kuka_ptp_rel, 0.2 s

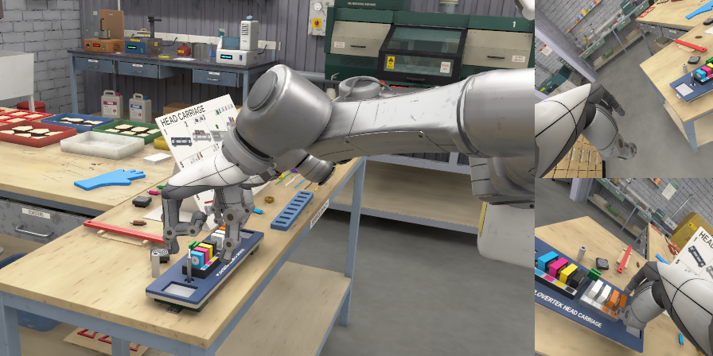R joints 85 22 -88 104 44 -82 103, 617 119 76, 4 0 -100, 100 8 4, 6, tips 17 38 132, 17 73 135, 7 49 68, -11 46 60. L joints 73 128 -80 141 72 -49 58, 431 510 230, 0 0 -100, -97 -24 0, 37, tips 13 -14 134, 16 -88 136, 7 -47 80, -11 -43 71. Torso joints 692. Base. Camera 54 1060 551, 43 -85 -31, -88 -47 5

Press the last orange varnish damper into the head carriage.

R: PTP_REL {A1 -0.56, A2 -0.14, A3 -0.35, A4 -0.19, A5 -0.60, A6 0.23, A7 0.13}
R: GRIP(0.0)
R: SET_thumb({thumb_x 1.2, thumb_y 1.0, thumb_z -1.4})
R: SET_index({index_x 0.3, index_y 1.5, index_z 1.8})
L: PTP_REL {A1 -0.01, A2 -0.18, A3 0.03, A4 -0.13, A5 0.03, A6 -0.07, A7 0.00}
L: GRIP(37.3)
